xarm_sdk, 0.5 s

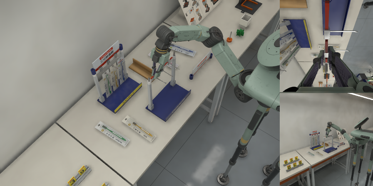R 643 304 298, 1 34 -94, -100 1 0, 12. Base. Camera 7 1087 1611, 39 -40 -83, -77 -63 -6
arm.set_servo_cartesian([643.0, 304.0, 298.3, -179.8, 20.0, -90.4])
arm.set_gripper_position(84)
base.move(0.0, 0.0, 0.0)

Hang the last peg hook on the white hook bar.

arm.set_servo_cartesian([642.8, 304.2, 298.2, -179.7, 19.5, -90.3])
arm.set_gripper_position(185)
